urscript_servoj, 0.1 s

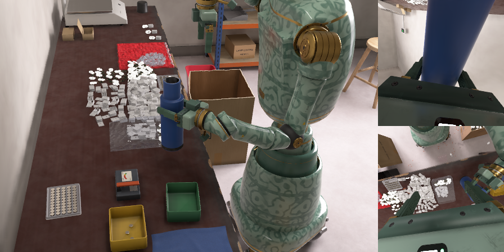R joints 132 4 -95 90 -93 107 -130, 408 52 385, 0 0 -100, 0 100 0, 110. L joints 16 3 15 112 97 -74 -37, 549 191 229, 71 -70 0, 70 71 0, 72. Torso joints 270. Camera 715 1370 931, -16 -82 -55, -98 18 3
servoj([2.2962, 0.0628, -1.6507, 1.5649, -1.6201, 1.8649, -2.2638]) # right
rq_move(0) # right
servoj([0.2717, 0.0598, 0.2665, 1.9547, 1.6940, -1.2932, -0.6538]) # left
rq_move(89) # left
set_torso([0.270])

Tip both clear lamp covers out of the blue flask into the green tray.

servoj([2.2963, 0.0632, -1.6503, 1.5660, -1.6201, 1.8647, -2.2628]) # right
servoj([0.2714, 0.0612, 0.2682, 1.9554, 1.6979, -1.2925, -0.6557]) # left
rq_move(112) # left
